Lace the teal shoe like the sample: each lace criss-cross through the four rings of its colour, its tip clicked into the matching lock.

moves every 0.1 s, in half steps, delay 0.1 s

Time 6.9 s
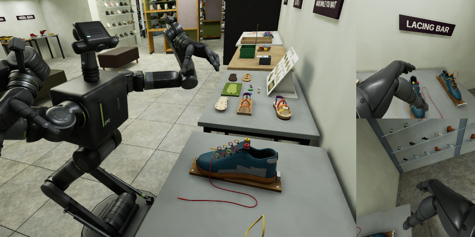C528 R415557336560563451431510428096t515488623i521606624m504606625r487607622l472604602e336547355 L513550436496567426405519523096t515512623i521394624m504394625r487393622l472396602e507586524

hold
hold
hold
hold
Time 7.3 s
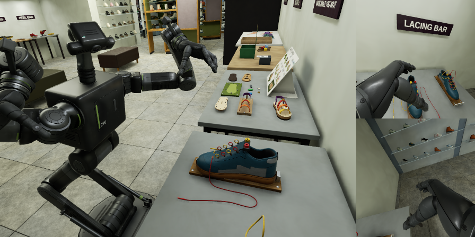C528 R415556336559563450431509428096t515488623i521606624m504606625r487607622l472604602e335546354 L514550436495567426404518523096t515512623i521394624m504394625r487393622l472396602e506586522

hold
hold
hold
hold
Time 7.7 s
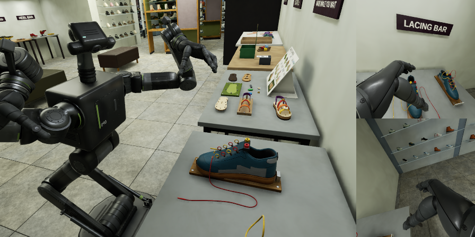C528 R414556335560563451431510428096t515488623i521606624m504606625r487607622l472604602e334547353 L513550435495567426405519523096t515512623i521394624m504394625r487393622l472396602e506586522

hold
hold
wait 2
Li499500500m500513500r500505501
Li496500500m500539491r500528499l501515506
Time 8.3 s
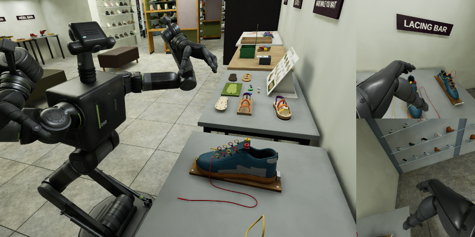C528 R414556335560563451431509428096t515488623i521606624m504606625r487607622l472604602e335547353 L513550435495567426404519523096t515512623i521394624m504394625r487393622l472396602e506586522

Li495500500m501556468r501560478l505546502
Li495500500m502547454r502559452l507563478
Lm502523460r504535447l506547454
Lr502508466l504519457
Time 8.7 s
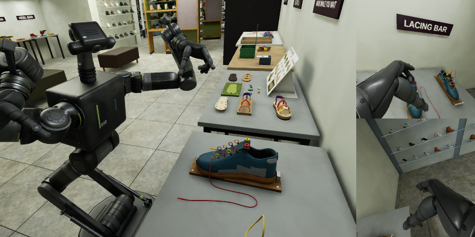C528 R414556335560563451431509428096t515488623i521606624m504606625r487607622l472604602e335547353 L513550435495567426404519523073t515512623i516395624m505454588r490458588l477454594e506586522

Lm501501492l500500479
Ll500499493
Lm500500499r500500499
Ri499500500m500496500
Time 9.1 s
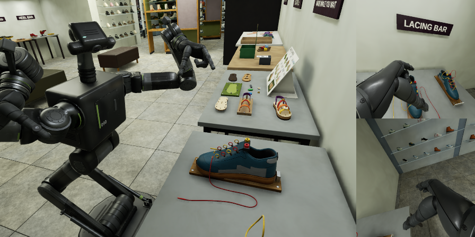C528 R414556335560563451431509428096t515488623i521606624m504606625r487607622l472604602e335547353 L513550435495567426404519523072t515512623i515395624m507457574r490460566l478461561e506586522

Ri497500500m500476497r500484501l500495502
Ri496500500m501449480r500456492l502471507
Ri495500500m502445456r502438465l506442491
Rm502465456r503452448l507441463
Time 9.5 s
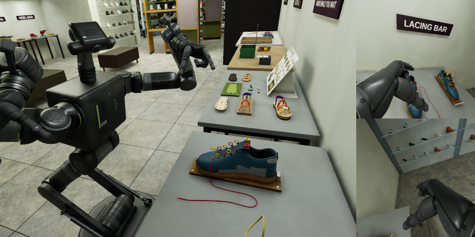C528 R414556335560563451431509428078t515488623i517605624m505556605r488561612l474573608e335547353 L513550435495567426404519523072t515512623i515395624m506456574r490460566l478461560e506586522

Rm501488473r502478457l505467455
Rm501497492l501493466
Rm500499495r500500495l500500489
Rr500500498l501500498
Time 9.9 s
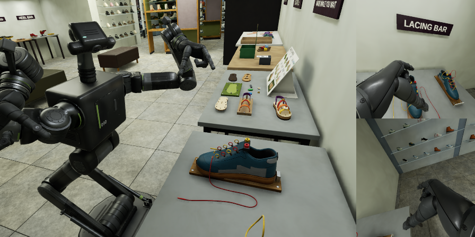C528 R414556335560563451431509428072t515488623i515605624m506543577r490539569l478539562e335547353 L513550435495567426404519523072t515512623i515395624m506456574r490460566l478461560e506586522

Rr500500498l500500498
Rl500501497
Rr500500498l500500498
hold
Rr500501499
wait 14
R525506525514486492500t500502501i500494502e492488518 L512538518500512484500t500498501i500506502
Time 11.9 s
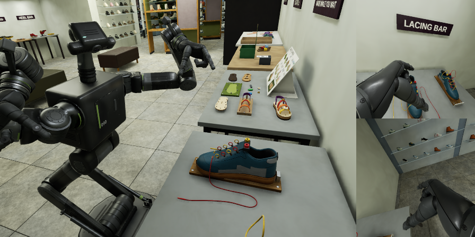C528 R414556335560563451431509428072t515488623i515605624m506544574r490540566l479539560e335547353 L513550435495567426404519523072t515512623i515395624m506456574r490460566l478461560e506586522

R551516547528474485500t500507502i500487502e487480530 L525576537500522468500t500493502i500513502
R567520563535466481500t500512501i500484498e497490511 L535608551499522457500t500488501i500516498
R569518567538464481500t500513501i500488496e513510479 L535612556496518456500t500487501i500512496
R569522563539462480500t500510500i500491489e525528454 L533616552500508459500t500490500i500509489
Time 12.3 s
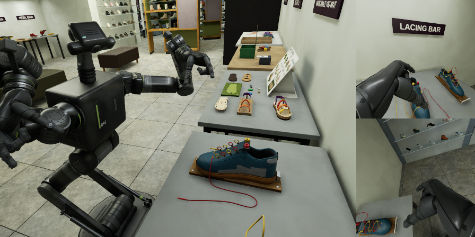C528 R424559345572564472445528421056t515495624i515590624m506544574r490540566l479539560e334545355 L518565442501567426414538534056t515504624i515411624m506456574r490460566l478461560e498606538

R570524560541462480500i501489484 L533616551503498464500i501510484
R570524560539462479500i501489487 L532616549509486470500i501511487
R570524560539462479500t500499497i501490493e549554432 L532618549512478477500t500501497i501510493
R568522561539464480500t500504493i501490498e556556432 L533614548520470482500t500496493i501510498
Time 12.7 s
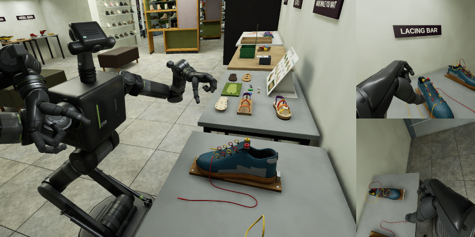C528 R438564358583556508471555422041t515504625i516576608m506544574r490540566l479539560e341553344 L525587452519568429424556533041t515496625i516424608m506456574r490460566l478461560e481621555

R565518560539466480500t501510486i502488500e556556440 L530606543524468489500t501490486i502512500
R553504560540470482500t501511484i501495500e549550452 L520570528519478494500t501489484i501507500
R541492557542472481500t501510487i501495500e545554461 L509532513t501490487i501505500
R529476557545476482500t501509494i500497500e542554465 Lt501491494i500503500
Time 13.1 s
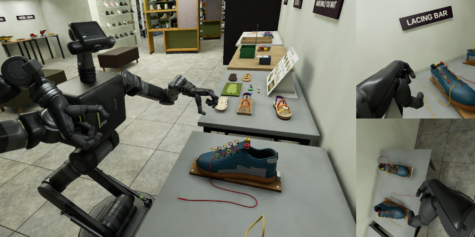C528 R449566371584538539495577436024t516515610i518566608m506544574r490540566l479539560e351563334 L530605459535574442423558528024t516485610i518435608m506456574r490460566l478461560e474625558

R522470556546478484500t501509498e545556466 Lt501491498
R518464557549478485500t501511500 Lt501489500
R516462558549476485500 Lt500491500
R517462559550476484500t500503499i501494498m500500499r500500499l500500499 Lt500497499i501505498m500500499r500500499l501500499
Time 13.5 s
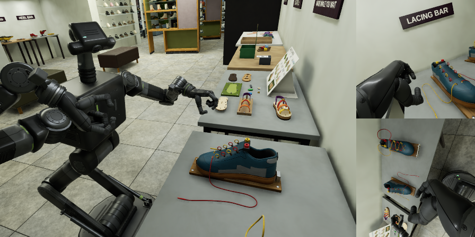C528 R453559383579513560513592464011t517527607i518563608m506543574r490540566l479539560e362575327 L530605460535574443423558528011t517473607i518438608m506456574r490460566l478461560e475625558

R519464558549478485500t500498500i500499500m501500500l501500500 Lt500502500i500501500m500500501r499500500
R519464558551478485500t500502500m500500501 Lt500498500i500499500m500500501r500500501
R516462558550480486500t500502499i500499499m500500501 Lt500496499i500502499m499500500r500499500
R513460548550480486500t501509496i502492496m500500497r500500498l500500498 Lt501490495i502509495m500500497r500500497l500500498
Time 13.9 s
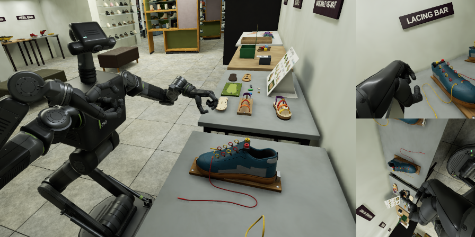C528 R456551394569483571525597499008t517529607i518561608m506543574r490540566l479539560e377588323 L531605459535574443423557528008t517471607i518439607m506456575r490460566l479461559e475625558

R510456535551482488500t500501500i500501500m500500499r500500501l499500500 Lt501499500i500499500m500500499r500499500l500500501
R507454517550484491500t500500501m500500501r500500501 Li499496502m500500501r500500501l500500501
R503452501552486494500m500500502l500500501 Lt500503503
R501450490554486495500
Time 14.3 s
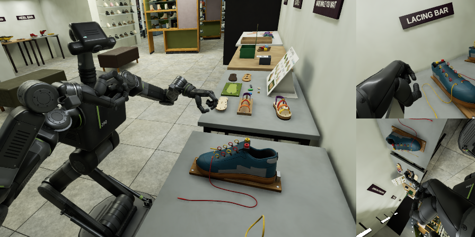C528 R458541400558455567530589534005t518532606i518561607m506543574r490540566l478539559e386598324 L531605459535574443423557528005t518467606i518439607m506457574r490460566l479461560e475625558

R499448487555488497500
R499448487554488498500e523542512
R499448487554488498500e520536512
R499446487554488495500e523532512
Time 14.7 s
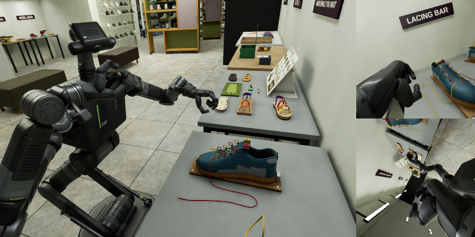C528 R458531397552432551527570566006t517532606i518562607m506543574r490540566l478539560e391607326 L531605459535574443423557528005t518468607i518438608m506457574r490460566l479461560e475625558

R500448488554486495500e523528512
R501450486554488498500e519522510
R503456480555488500500e516518507
R507468471553490501500e509522509
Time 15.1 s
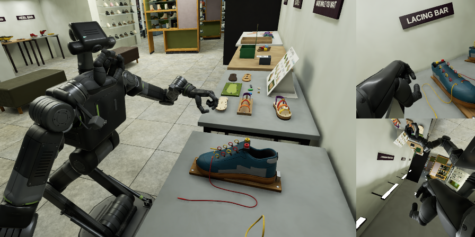C528 R458520393548416527521540589006t517532606i518562607m506543574r490540566l478539560e395612328 L531605459535574443423557528005t518468607i518438608m506457574r490460566l479461560e475625558

R514480463552490503500
R518492454552490508500
R521500447553490509500 L498498501500498500500
R523504442554490511500
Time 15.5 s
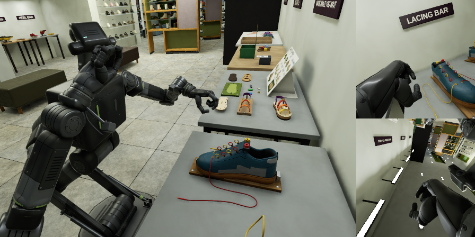C528 R461517384550413499513507599006t517532606i518562607m506543574r490540566l478539560e394616330 L531605459535574443423557528005t518468607i518438608m506457574r490460566l479461560e475625558

R524504441554490511500
R524502441554490511500 L500498500
R524502441554490511500
R524502441554490511500
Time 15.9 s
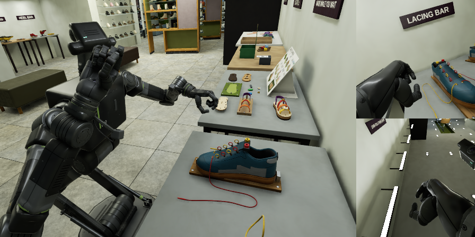C528 R466518371557423473507472596006t517532606i518562607m506543574r490540566l478539560e391617331 L531605459535574443423557527005t518468607i518438608m506457574r490460566l479461560e475626558

R524506444552490512500
R527514449552490512500
R529526457550490516500
R533544466549488519500
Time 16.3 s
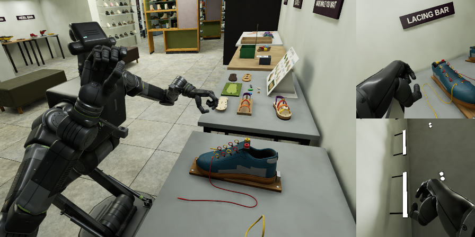C528 R472521359566441453504440580006t517532606i518562607m506543574r490540566l478539560e390615330 L531605459535574443423557527005t518468607i518438608m506457574r490460566l479461560e475626558

R537556473548488521500
R540566478549488523500
R541570480549488523500e503508505
R539572480549486523500
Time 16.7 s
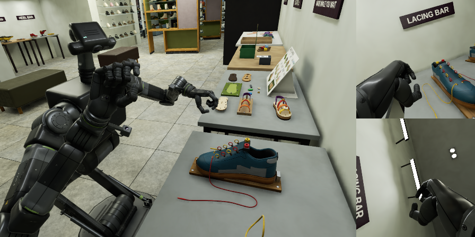C528 R480533353577469444509418557006t517532606i518562607m506543574r490540566l478539560e390617330 L531605459535574443423557527005t518468607i518438608m506457574r490460566l479461560e475626558

R539570480549486523500
R541570480549486523500
R541570480549486523500
R540572485549486526500
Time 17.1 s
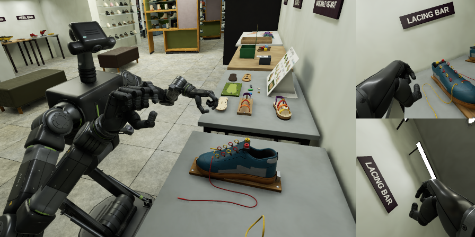C528 R488549349584500446518406529006t517532606i518562607m506543574r490540566l478539560e392620332 L531605459535574443423557527005t518468607i518438608m506457574r490460566l479461560e475626558

R536574494547486527500e501498497
R527576512542484527500
R521578530541480528500
R516580546541478530500
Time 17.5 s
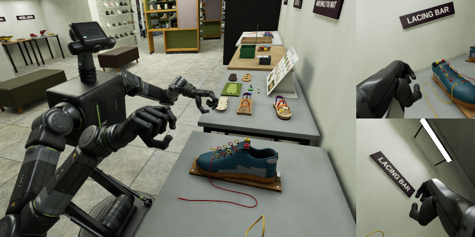C528 R495565349587530460534406502006t517532606i518562607m506543574r490540566l478539560e392620332 L531605459535574443423557527005t518468607i518438608m506457574r490460566l479461560e475626558

R514580554541478532500
R514582559541478532500
R514578554537478530500
R509552536525484520500
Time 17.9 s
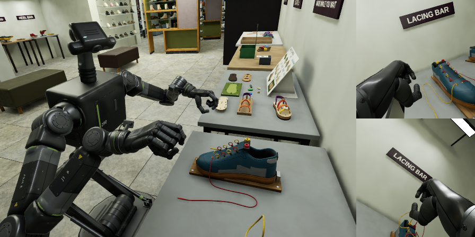C528 R498582361582555485553417484006t517532606i518562607m506543574r490540566l478539560e394622333 L531605459535574443423557527005t518468607i518438608m506457574r490460566l479461560e475626558

R502520515
hold
hold
hold
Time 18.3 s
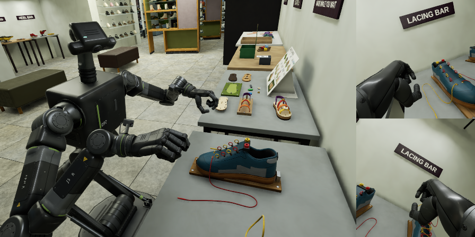C528 R499587364579561493559422481006t517532606i518562607m506543574r490540566l478539560e394622333 L531605459535574443423557527005t518468607i518438608m506457574r490460566l479461560e475626558

hold
hold
R498496501 L498498501
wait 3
R505530522516492512500
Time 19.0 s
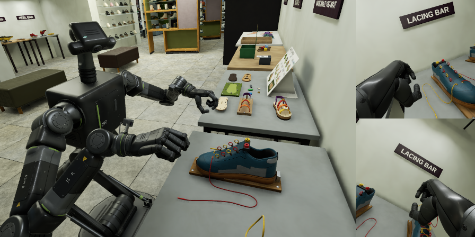C528 R499587364579561493559422481006t517532606i518562607m506543574r490540566l478539560e394622333 L531605459535574443423557527005t518468607i518438608m506457574r490460566l479461560e475626558

R513564543531484524500e506510506
R516586558540478531500
R514582554536478528500
R509552536524486519500
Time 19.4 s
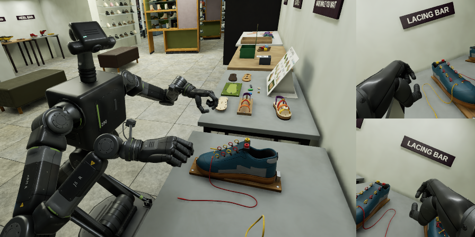C528 R501604375565574520576441473006t517532606i518562607m506543574r490540566l478539560e395625335 L531605459535574443423557527005t518468607i518438608m506457574r490460566l479461560e475625558

hold
R499500503
hold
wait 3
R498508501491480505500 L502504487488508516500i500501500
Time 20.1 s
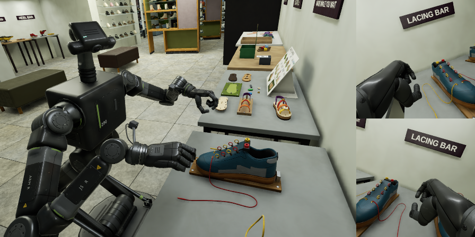C528 R502605376563574522577442473006t517532606i518562607m506543574r490540566l478539560e396626336 L531605459535574443423557527005t518468607i518438608m506457574r490460566l479461560e475625558

R498518501482462512500 L506512474477516533500
R500524500475450516500 L510518465470520544500t500499500
R500522500474448515500 L509520463470520544500
R498522501475448514500 L508524457468520538500
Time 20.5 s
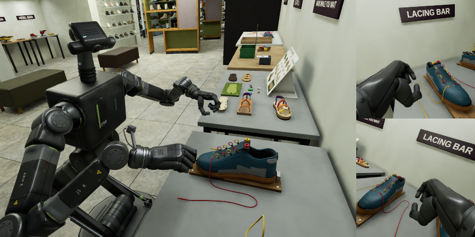C528 R501609377551582527585447499006t517532606i518562607m506543574r490540566l478539560e393614329 L531608454513570430414544528005t518467607i518439608m506457574r490460566l479461560e476627555

R498522501474448515500 L508528448470518528500
R499522503474448515500 L507536430472516511500
R500522504474446515500 L504540420473514497500
R498524505474446515500 L501530440482508492500
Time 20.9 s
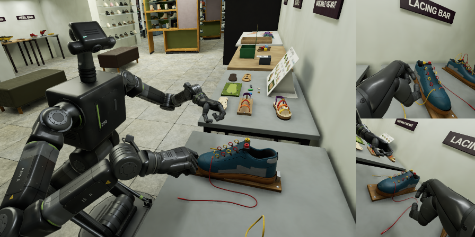C528 R501614377533591526583459537006t517532606i518562607m506543574r490540566l478539560e400610328 L532613442494556417412536531004t518467607i518439608m506457574r490460566l479461560e476634546

R498524508474446515500
R498524508474448515500 L498498501498500496500
R496528509474448515500 L497498504
R496542509474450515500
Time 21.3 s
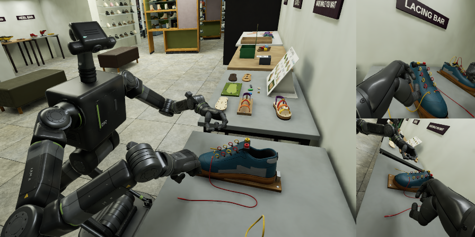C528 R500620378516597518567476570006t517532606i518562607m506543574r490540566l478539560e412609331 L532616436493551414414541531004t518467607i518439608m506457574r490460566l479461560e475636544

R494558510475454514500
R492578511477458513500
R490590510481464511500
R490588510486472508500
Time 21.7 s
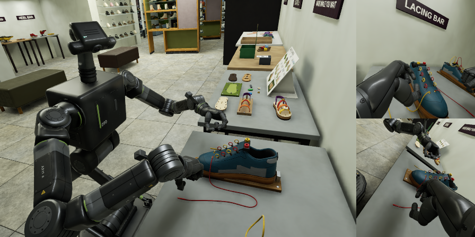C528 R498632379503600506543494590006t517532606i518562607m506543574r490540566l478539560e420612335 L532616436493551414414541531004t518467607i518439608m506457574r490460566l479461560e475636544

R492574507491484505500
R496558505495492503500
R496546502
R498528501
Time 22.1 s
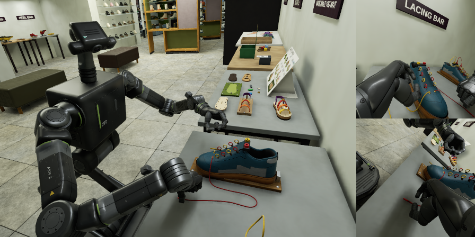C528 R497647380499600500534500594006t517532606i518562607m506543574r490540566l478539560e420616337 L532616436493551414414541531004t518467607i518439608m506457574r490460566l479461560e475636544

hold
hold
hold
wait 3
R499498503501496497500
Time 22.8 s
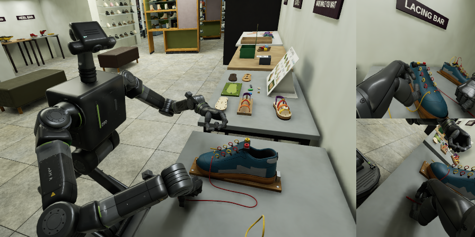C528 R497649380499600500534501594006t517532606i518562607m506543574r490540566l478539560e420616337 L532616436493551414414541531004t518467607i518439608m506457574r490460566l479461560e475636544

R498502505501490497500
R498504508501488497500
R498506505
R498506501
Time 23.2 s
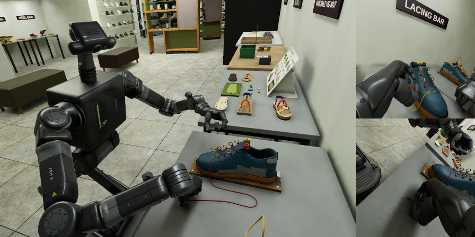C528 R497650381501600500528500596006t517532606i518562607m506543574r490540566l478539560e421617338 L532616436493551414414541531004t518467607i518439608m506457574r490460566l479461560e475636544

R497506499
R497506499
R498506501
R498498501
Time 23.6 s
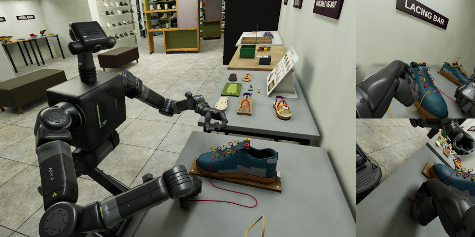C528 R497651381501600500528499596006t517532606i518562607m506543574r490540566l478539560e421618338 L532616436493551414414541531004t518467607i518439608m506457574r490460566l479461560e475636544

Ri499501501
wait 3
Ri499501501
Rt500504500i500497501
Rt500505500i500496500
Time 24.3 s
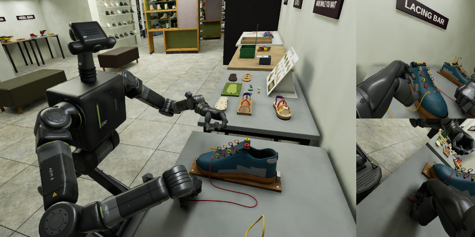C528 R497651381501600500528500596006t517532606i518562607m506543574r490540566l478539560e421617338 L532616436493551414414541531004t518467607i518439608m506457574r490460566l479461560e475636544

Ri501495500
Ri501495500
Ri500495500
Rt500501500i500496500
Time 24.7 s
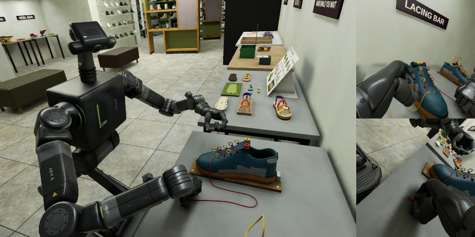C528 R497651381501600500528500596000t517537606i519556608m506543574r490540566l478539560e421617338 L532616436493551414414541531004t518467607i518439608m506457574r490460566l479461560e475636544

Rt500502500i500496500
Rt500503500
Rt500504500
Rt500500499
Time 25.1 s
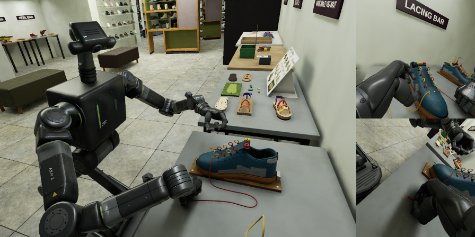C528 R497651381501600500528500596000t517538607i519553608m507543574r490540566l478539560e421617338 L532616436493551414414541531004t518467607i518439608m506457574r490460566l479461560e475636544

Rt501503498i501496498m500500498r500500498l501500499
Rt501506496i501493496m500500497r500500497l501500497
Rm500500497
Rm500500497r500500497l501500497
